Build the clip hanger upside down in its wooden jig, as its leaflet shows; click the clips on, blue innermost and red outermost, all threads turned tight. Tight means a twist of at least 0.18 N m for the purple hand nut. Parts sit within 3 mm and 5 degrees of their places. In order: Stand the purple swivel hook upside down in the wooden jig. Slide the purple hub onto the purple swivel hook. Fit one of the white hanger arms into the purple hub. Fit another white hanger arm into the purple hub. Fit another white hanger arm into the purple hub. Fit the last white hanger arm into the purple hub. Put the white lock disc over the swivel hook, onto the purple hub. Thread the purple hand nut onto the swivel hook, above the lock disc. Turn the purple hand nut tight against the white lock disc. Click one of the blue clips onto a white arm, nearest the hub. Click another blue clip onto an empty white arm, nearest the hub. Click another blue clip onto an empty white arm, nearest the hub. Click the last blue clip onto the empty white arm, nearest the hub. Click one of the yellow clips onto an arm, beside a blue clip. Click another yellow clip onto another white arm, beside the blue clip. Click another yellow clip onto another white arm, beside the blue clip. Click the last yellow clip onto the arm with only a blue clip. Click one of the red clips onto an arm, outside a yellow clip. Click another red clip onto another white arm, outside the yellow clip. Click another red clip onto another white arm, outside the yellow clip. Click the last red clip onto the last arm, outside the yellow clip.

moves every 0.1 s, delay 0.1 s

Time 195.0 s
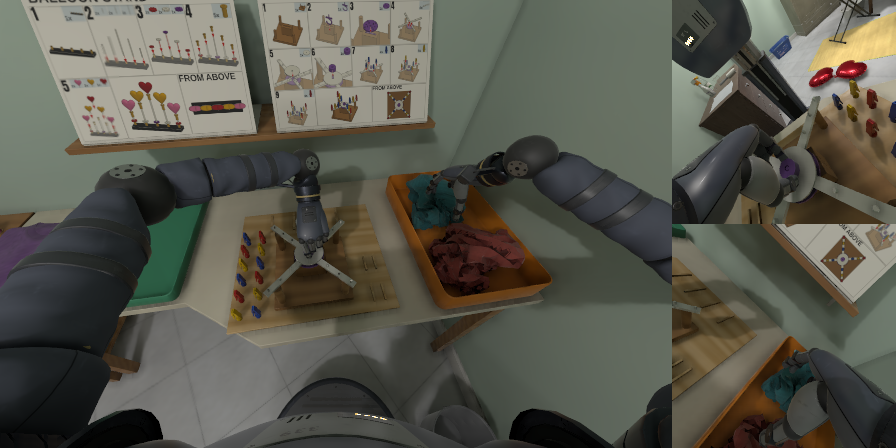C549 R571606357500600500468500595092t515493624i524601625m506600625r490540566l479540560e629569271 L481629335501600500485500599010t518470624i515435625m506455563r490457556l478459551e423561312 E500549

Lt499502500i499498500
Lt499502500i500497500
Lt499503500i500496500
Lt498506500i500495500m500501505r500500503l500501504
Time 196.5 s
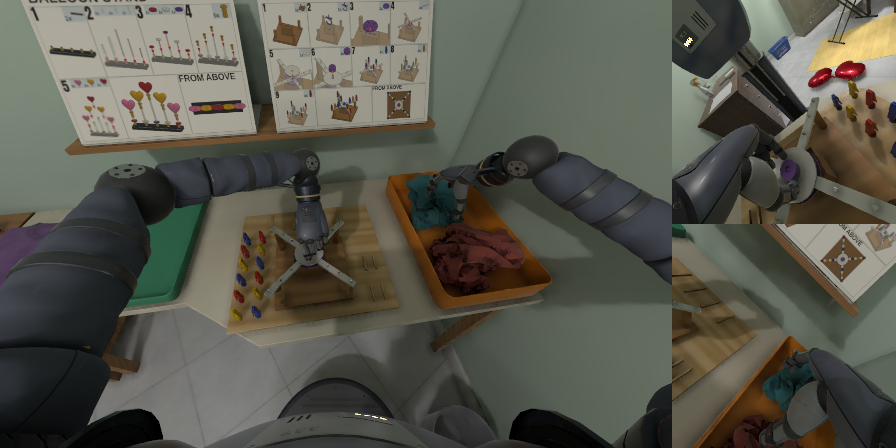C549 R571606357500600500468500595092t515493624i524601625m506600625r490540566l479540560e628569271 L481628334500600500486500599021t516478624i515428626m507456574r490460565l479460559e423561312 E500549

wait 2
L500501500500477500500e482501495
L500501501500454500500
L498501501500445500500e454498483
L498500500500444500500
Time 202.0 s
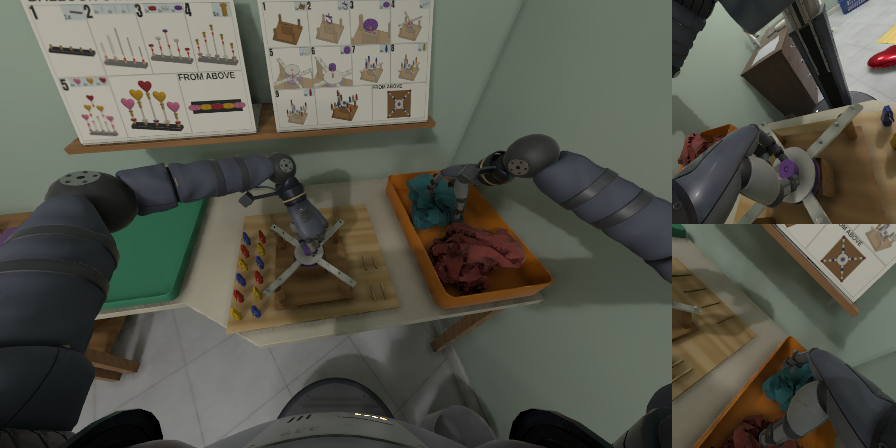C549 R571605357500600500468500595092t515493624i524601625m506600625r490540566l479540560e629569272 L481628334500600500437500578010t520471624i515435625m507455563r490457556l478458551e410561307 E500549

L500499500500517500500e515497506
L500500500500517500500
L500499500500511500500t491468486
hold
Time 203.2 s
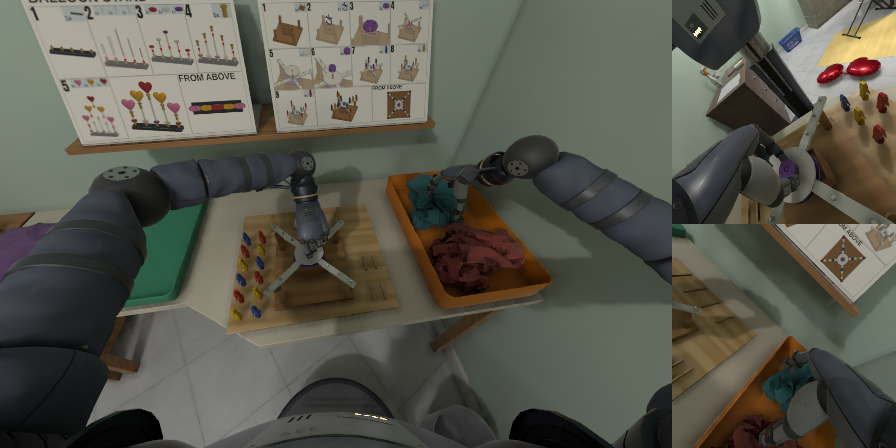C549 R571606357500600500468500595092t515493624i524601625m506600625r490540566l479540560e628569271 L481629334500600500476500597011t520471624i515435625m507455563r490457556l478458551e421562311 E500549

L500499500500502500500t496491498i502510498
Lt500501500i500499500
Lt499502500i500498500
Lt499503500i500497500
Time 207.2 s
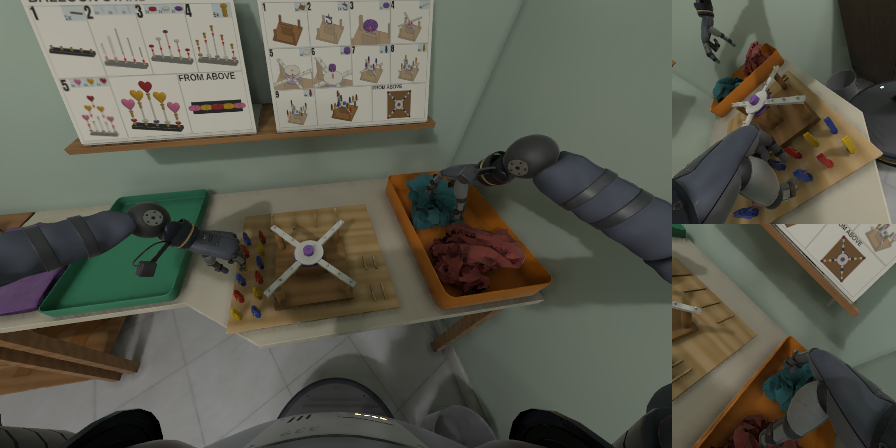C549 R571605357500600500468500595092t515493624i524601625m506600625r490540566l479540560e628569272 L430636323499600500401499486015t515474624i515432625m506457574r490460566l479461560e367559261 E500549

Lt500497500i500503500
Lt500501500
Lt500493499i501509498m500500499r500500499l500499499
Lt500498500i500501500m500499500r499500500l500499500
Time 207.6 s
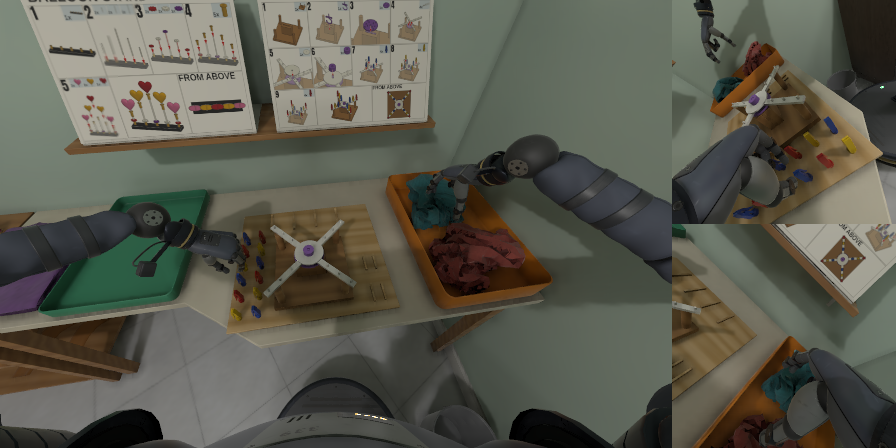C549 R571606357500600500468500595092t515493624i524601625m506600625r490540566l479540560e629569271 L430636323499600500401499486010t515472624i515437625m506457574r490460566l479461560e367559261 E500549

Lt501494499i501506499m500500499r500500499l500500499
L500505500t500501501i500496501m500500501r500500501l501500500
L501513501500501499500
L501518501i499496501
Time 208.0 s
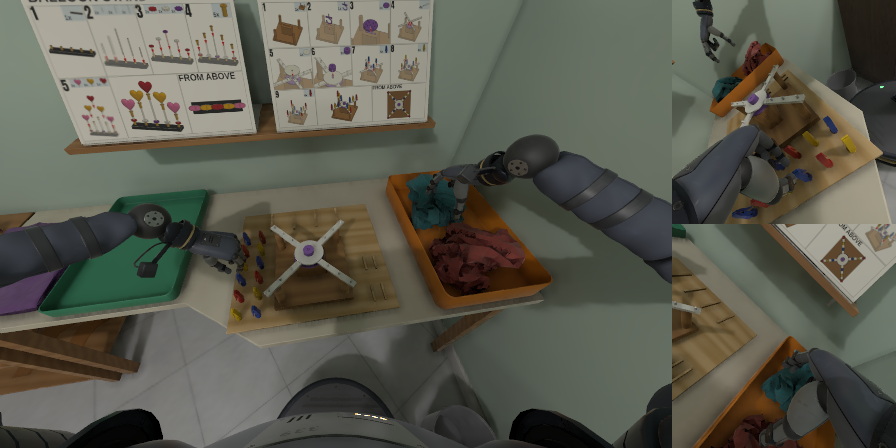C549 R571605357500600500468500595092t515493624i524601625m506600625r490540566l479540560e628569272 L431638323499600500401499486005t515468624i516440625m506457574r490460566l479461559e367559261 E500549

L500520501i499498500
L500515500
L500507500
Lm500500499
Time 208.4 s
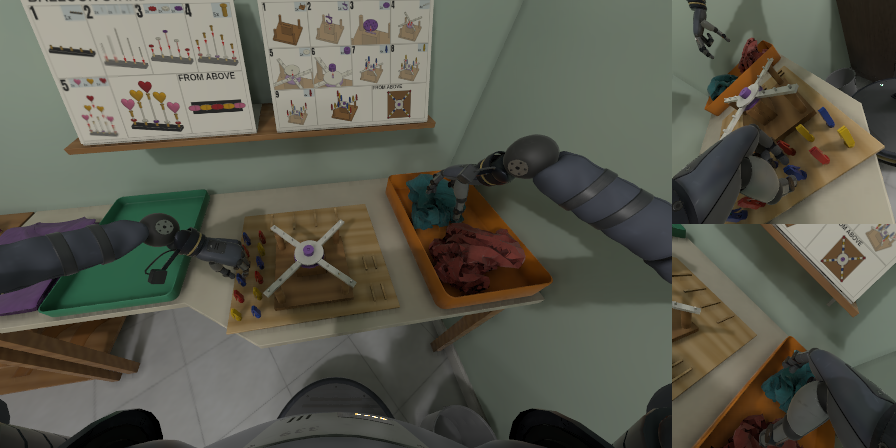C549 R571606357500600500468500595092t515493624i524601625m506600625r490540566l479540560e629569271 L431645323500600500401500487008t515470625i515437625m506456575r490460566l479461559e368562264 E500549

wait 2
Lt500494500i501504500
hold
Lt500494499i501504500
Lt500494499i500504500
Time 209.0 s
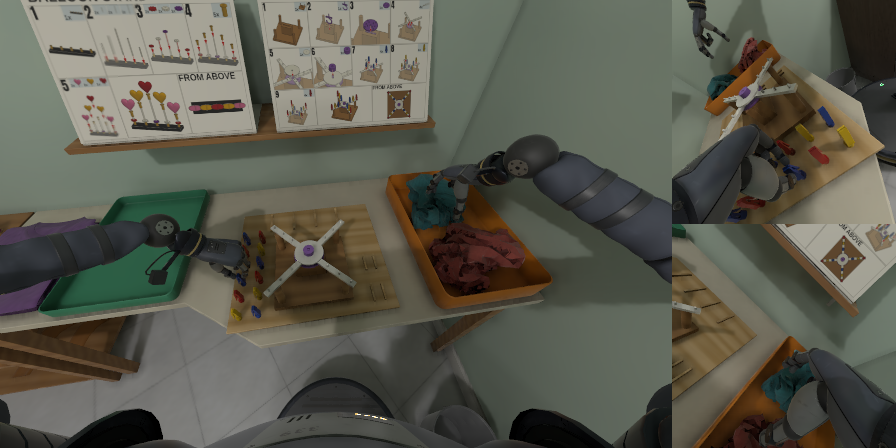C549 R571606357500600500468500595092t515493624i524601625m506600625r490540566l479540560e629569271 L431645323500600500401500487002t515465625i516440625m506456574r490460566l479461559e368562264 E500549

Lt500497499i500502499
Lt501493497i501507497m500500498r500500498l500500499
Lt501488496i502512495m500500497r500500497l500500497
Lt501487496i502513496m500500497
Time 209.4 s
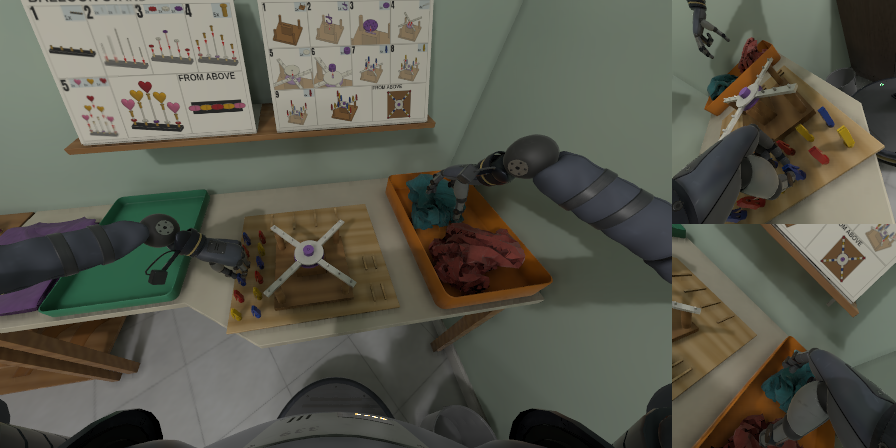C549 R571606357500600500468500595092t515493624i524601625m506600625r490540566l479540560e629569271 L431645323500600500401500487000t515464624i516441625m506456574r490460566l479461559e368562264 E500549

L500496500m500500497r500500497l501500497
L500488500m500500497r500500497
L501478500m500500497r500500497l500500498e497490495
L501469500499499500500m500500497r500500497l500500498e496487493
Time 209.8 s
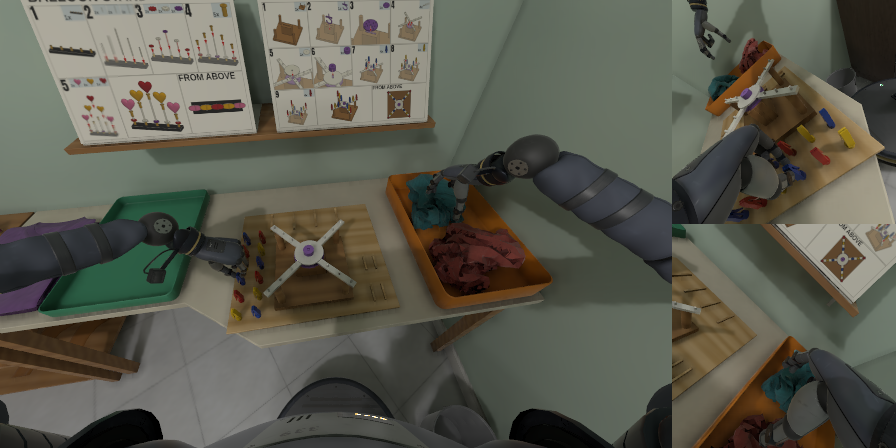C549 R571606357500600500468500595092t515493624i524601625m506600625r490540566l479540560e629569271 L431643323500600500401500486000t515463624i516442625m506456570r490460562l479460555e368561263 E500549

L509464499499494500500
L523465498500486500500m500500497r500499497l500499498
L534469498500480500500
L538475498500478500500t502488496m500500497l500499498
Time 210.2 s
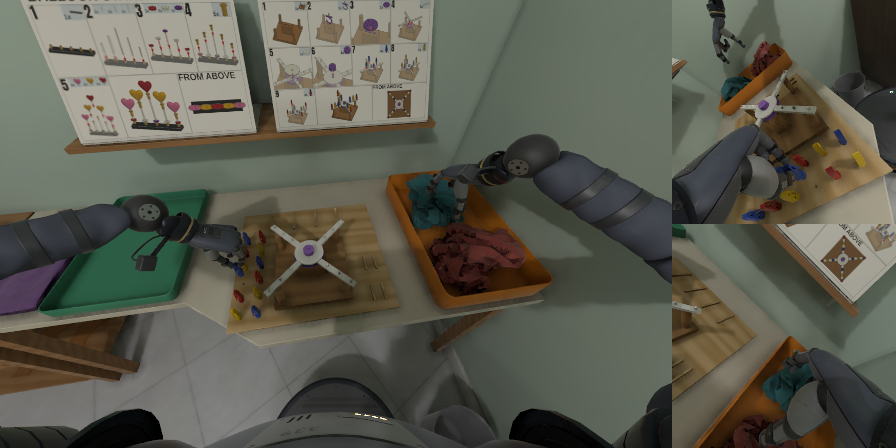C549 R571605357500600500468500595092t515493624i524601625m506600625r490540566l479540560e629569271 L434630323500600500402500480000t515463624i516442625m506456567r490460559l479460554e366556260 E500549

L539480498499477500500m500499498r499499498
L539482498499477499500
L538482498500477499500
L540480497500476500500m500500499r500498499l500499500e515504530
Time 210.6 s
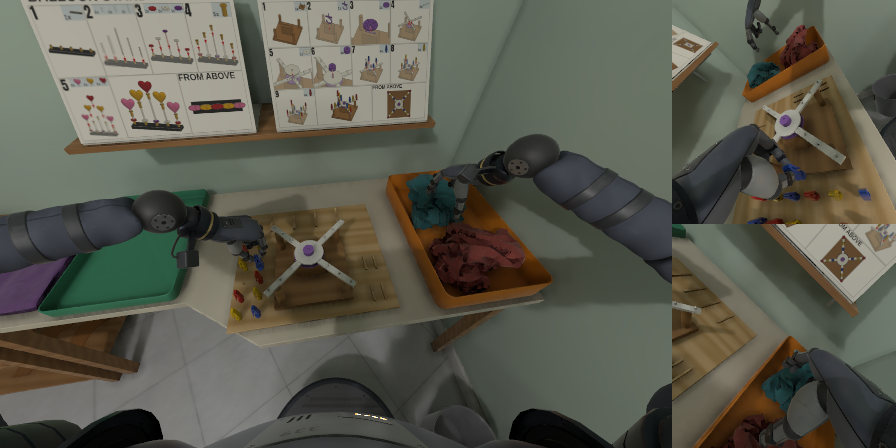C549 R571605357500600500468500595092t515493624i524601625m506600625r490540566l479540560e628569272 L452618322500600499416500446000t515463624i516442625m507455563r490458556l478459551e368552265 E500549

L542480497500474500500e521506538
L533492499500479499500
L519507501501488499500
L507510500
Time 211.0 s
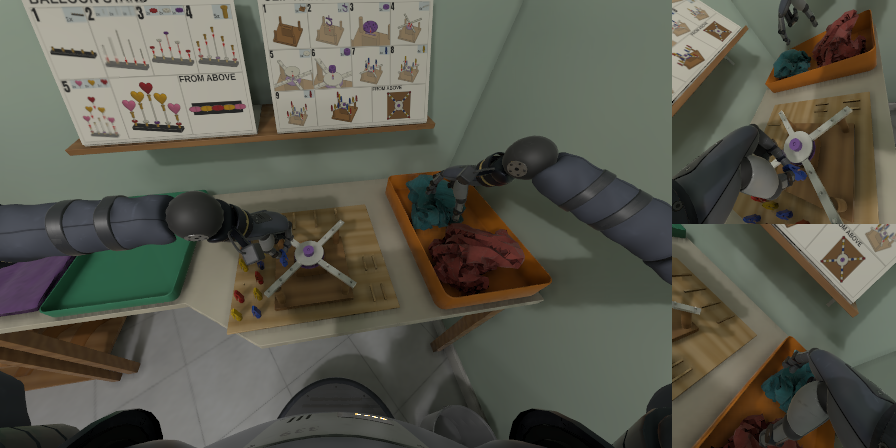C549 R571606357500600500468500595092t515493624i524601625m506600625r490540566l479540560e628569271 L468613321500600500439500421000t515463624i516442625m507455563r490457556l478458551e376554279 E500549

hold
L499501499
hold
hold
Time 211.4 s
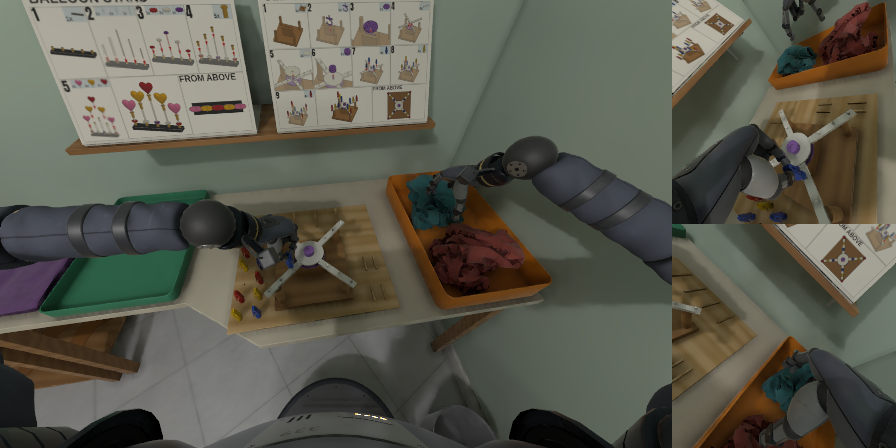C549 R571606357500600500468500595092t515493624i524601625m506600625r490540566l479540560e629569271 L471615321501600500442500419000t515463624i516442625m507455563r490457556l478458551e378556282 E500549

L499501500
L498504500501500499500
L498505500
L498506499501500498500
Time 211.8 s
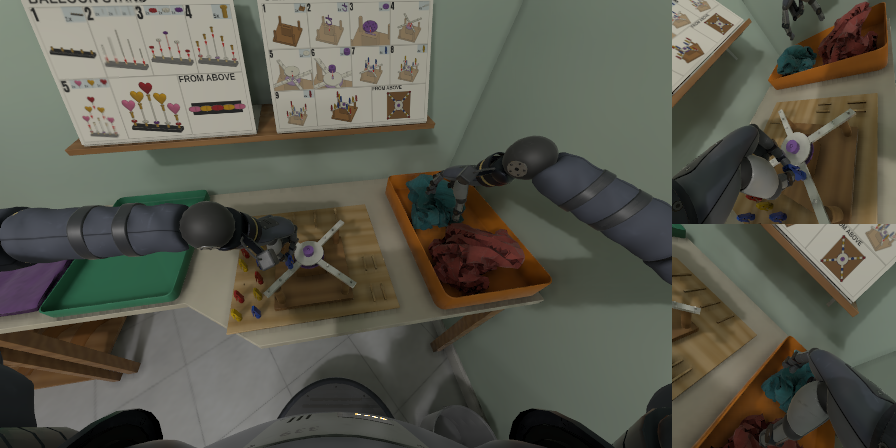C549 R571606357500600500468500595092t515493624i524601625m506600625r490540566l479540560e628569271 L470616321501600501442501419000t515463624i516442625m507455563r490457556l478458551e377557281 E500549

L499506500
L499506500
L500505500
L500505500
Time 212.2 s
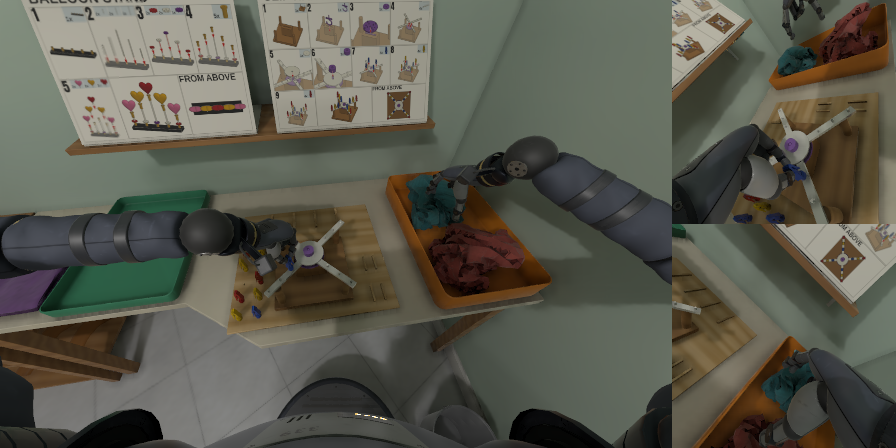C549 R571606357500600500468500595092t515493624i524601625m506600625r490540566l479540560e629569271 L470618321503600502442503419000t515463624i516442625m507455563r490457556l478458551e377558280 E500549

L500504500
hold
hold
hold
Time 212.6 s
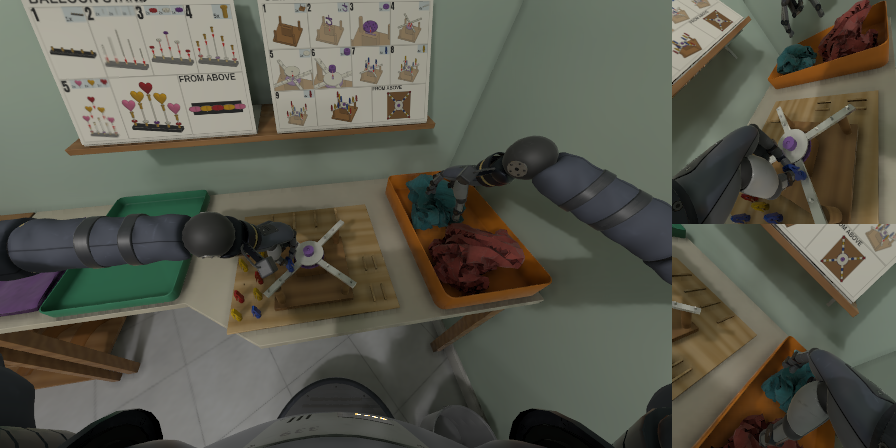C549 R571606357500600500468500595092t515493624i524601625m506600625r490540566l479540560e629569271 L470620321503600502442503419000t515463624i516442625m507455563r490457556l478458551e377559280 E500549

L500502500
L500505500
L500507500
L500509499
L499510499
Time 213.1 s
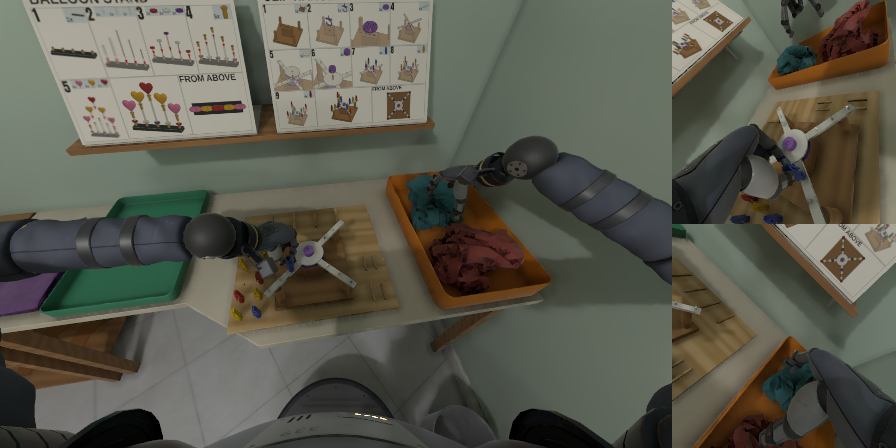C549 R571606357500600500468500595092t515493624i524601625m506600625r490540566l479540560e628569272 L470621322503600502442504419000t515463624i516442625m507455563r490457556l478458551e377560280 E500549

L499511500
hold
hold
L498507499
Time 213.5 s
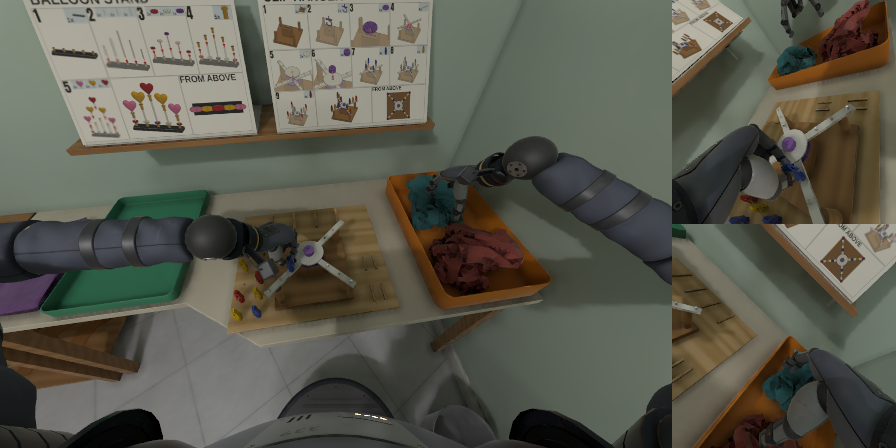C549 R571606357500600500468500595092t515493624i524601625m506600625r490540566l479540560e628569272 L470621322503600503442504419000t515463624i516442625m507455563r490457556l478458551e377561281 E500549

L498504499
L499501500
L499499500
hold
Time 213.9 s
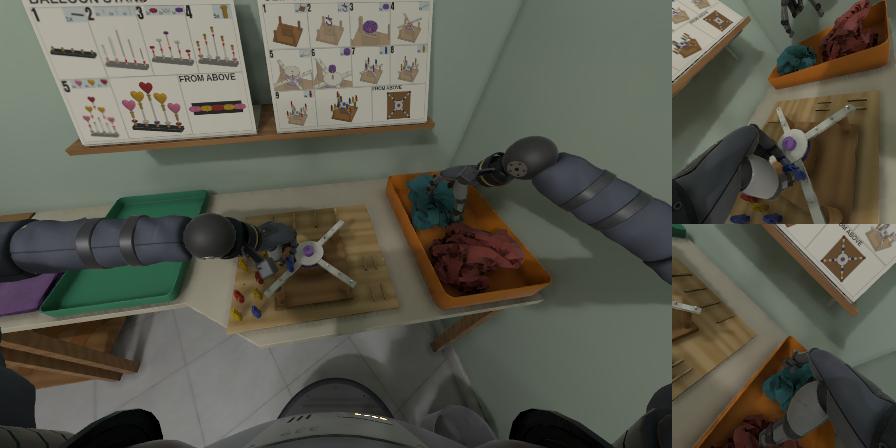C549 R571606357500600500468500595092t515493624i524601625m506600625r490540566l479540560e628569272 L470621322503600502442503419000t515463624i516442625m507455563r490457556l478458551e377560280 E500549

hold
Lt501490497i501508497
Lt500497499i500503499
L500500500t500501500i500499500
Lt500502500i500498500
Lt500503500i500497500
Lt500503500i499497500
Lt500503500m500500501r500500501
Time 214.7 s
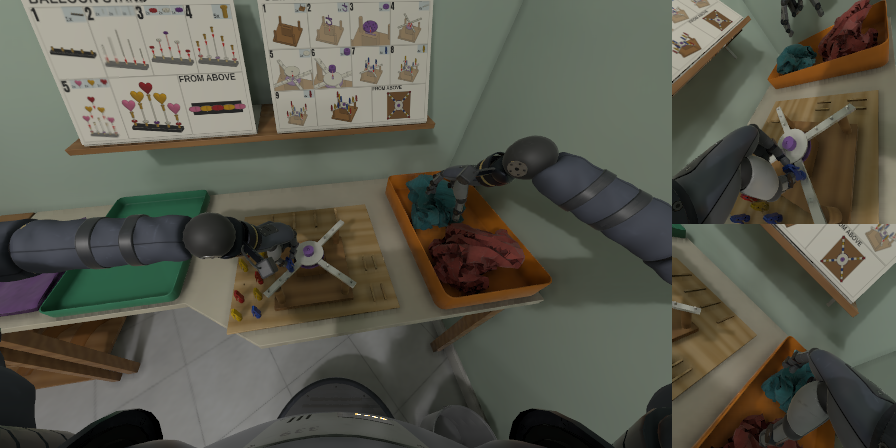C549 R571606357500600500468500595092t515493624i524601625m506600625r490540566l479540560e628569271 L470621321503600502442503419003t515466624i516440625m507455563r490457556l478458551e377560280 E500549

Lt500503500m500500502r500501502l500500503
Li500499500m500501507r500502506l501502505
Lm500501505r500501504l501503504
L500498500m500502505r500502506l501502504
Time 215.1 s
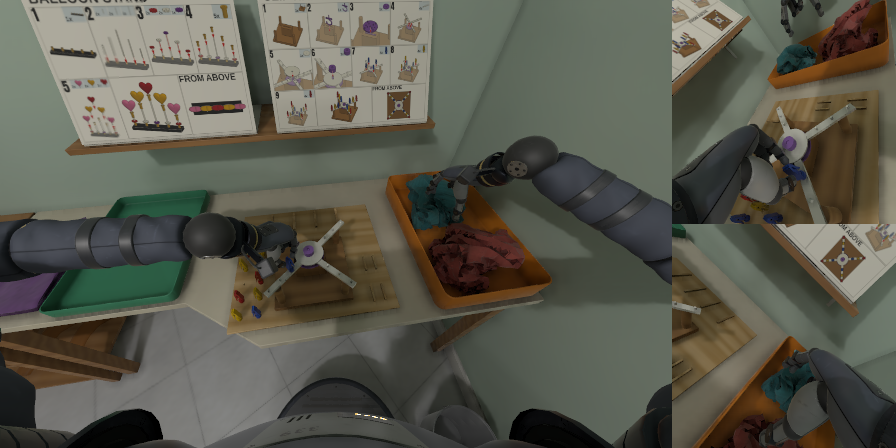C549 R571606357500600500468500595092t515493624i524601625m506600625r490540566l479540560e628569271 L470621321503600502442503419008t515469624i515437625m507456565r490458559l478459554e377560280 E500549

L500491499m500502504r500501505l500501504
L499484500r500501503l500500503
L496481502500503500500m500500502r500500502
L491485505500507501500m500499502
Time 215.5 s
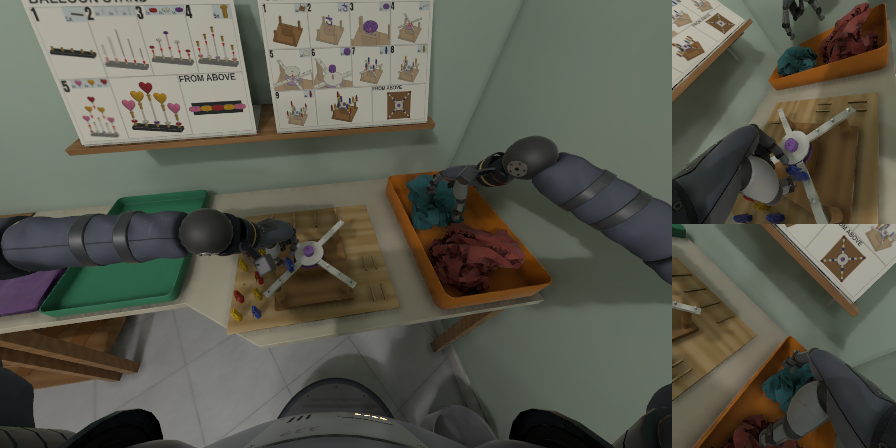C549 R571606357500600500468500595092t515493624i524601625m506600625r490540566l479540560e629569271 L470617321503600502442503419007t515470624i516437625m507458571r490460565l478461559e376558279 E500549

Re500500501 L481500510499514501500e490488485
Re500500501 L472515515499521501500e489491482
L468520518500524501500m499499501
L469520518500524501500
